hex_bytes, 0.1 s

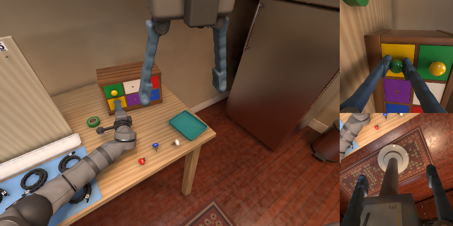R 24 175 238, 0 100 0, 96 0 27, 124. L -262 560 623, -35 12 93, 11 -98 17, 23. Camera 1430, 0 70 71, 100 0 0

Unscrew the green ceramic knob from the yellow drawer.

8008008008008008000008018008008027FC7DBB86
